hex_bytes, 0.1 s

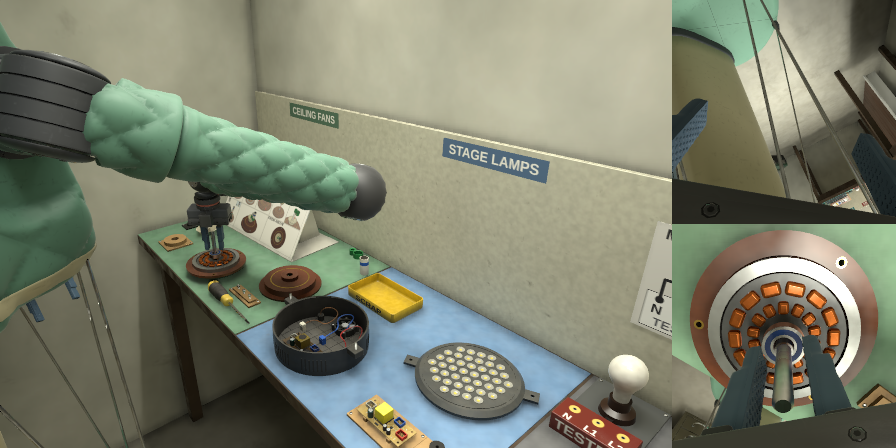R -360 601 1220, 0 100 3, 100 0 -4, 29. L -745 688 1055, 48 74 -47, 86 -50 9, 110. Base. Camera 679, -1 41 91, 100 2 0

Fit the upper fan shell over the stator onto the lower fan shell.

7FD7FD6EF7F09047FD5FA7F5800800800800800000800800800
